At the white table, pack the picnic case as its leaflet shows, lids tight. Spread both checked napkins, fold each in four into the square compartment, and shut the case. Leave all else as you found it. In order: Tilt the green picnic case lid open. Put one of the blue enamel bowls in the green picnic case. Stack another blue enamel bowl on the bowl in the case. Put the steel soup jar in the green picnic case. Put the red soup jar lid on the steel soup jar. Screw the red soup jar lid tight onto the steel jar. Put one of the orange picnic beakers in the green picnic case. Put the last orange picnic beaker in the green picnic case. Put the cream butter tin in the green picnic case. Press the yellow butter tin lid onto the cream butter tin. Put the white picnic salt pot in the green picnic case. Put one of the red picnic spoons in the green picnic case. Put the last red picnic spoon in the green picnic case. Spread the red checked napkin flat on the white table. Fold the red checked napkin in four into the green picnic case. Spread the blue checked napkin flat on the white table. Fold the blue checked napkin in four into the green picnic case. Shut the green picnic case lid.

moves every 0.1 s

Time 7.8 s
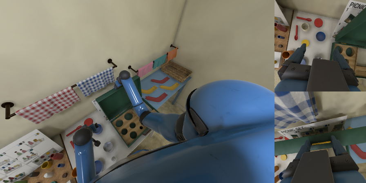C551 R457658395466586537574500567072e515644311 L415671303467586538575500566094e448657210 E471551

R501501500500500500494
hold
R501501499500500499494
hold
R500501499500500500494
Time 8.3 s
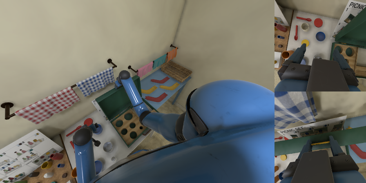C551 R457658395467587537575500567060e515644311 L415671303467586538575500566094e448657210 E471551

hold
R500501498500500500494
hold
hold
R503499494
R507498490501500501500
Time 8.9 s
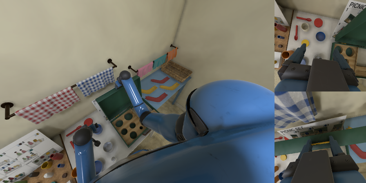C551 R458658394466586538575500567060e516644310 L415671303467586538575500566094e448657209 E471551

R510497486502500501500
R513497483502500501500
R515497480502500502500
R517498479502499502500
R518499477502499502500
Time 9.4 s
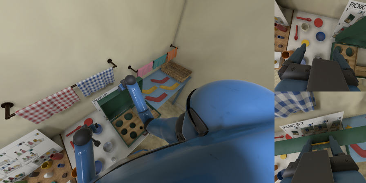C551 R466656386462582543575500567060e522650302 L415671303467586538575500566094e448657210 E471551

R519500476502500502500
R520501476503500502500
R520502475503500502500
R520503475503500502500
R520505476502500502500
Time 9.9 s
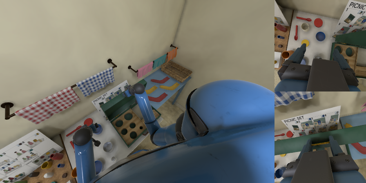C551 R477656373457577548575500566060e532656287 L415671303467586538575500566094e448657210 E471551

R518505478502500502500
R516506479503500502500
R514506482502500502500
R513506484502500501500
R510506486
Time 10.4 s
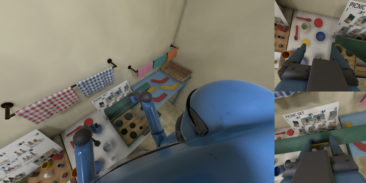C551 R484659365454572552575500566060e540658271 L415671303467586538575500566094e448657210 E471551

R508505489501500500500
R504503494
hold
hold
R502503495 L497500503500500499500
